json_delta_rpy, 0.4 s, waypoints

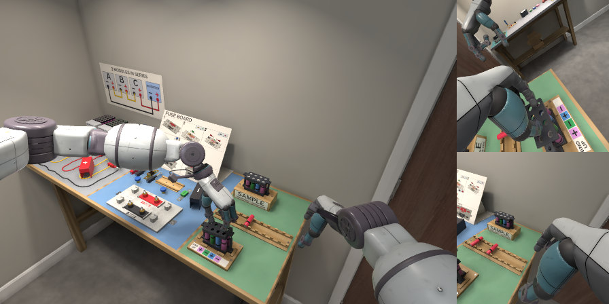R 717 -226 1070, 3 38 -92, 98 15 9, 56, tips 21 5 153, 21 110 155, 9 54 93. L 663 43 986, -1 -2 -100, -1 100 -2, 21, tips 21 -31 153, 30 -84 155, 7 -61 110. Base. Camera 144 -287 1622, 75 44 -50, 52 -85 4

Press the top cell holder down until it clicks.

{"right": {"thumb": {"thumb_x": 0.0, "thumb_y": -0.4, "thumb_z": 0.1}, "index": {"index_x": 0.0, "index_y": -0.3, "index_z": 0.0}, "middle": {"middle_x": 0.0, "middle_y": -0.1, "middle_z": -0.2}}, "left": {"grip": 0.20, "thumb": {"thumb_x": 0.0, "thumb_y": 0.1, "thumb_z": 0.0}, "index": {"index_x": -0.5, "index_y": 0.1, "index_z": 0.0}, "middle": {"middle_x": 0.3, "middle_y": -5.3, "middle_z": 7.7}}, "base": {"forward": 0.0, "left": -0.2, "turn_left": 0.0}}
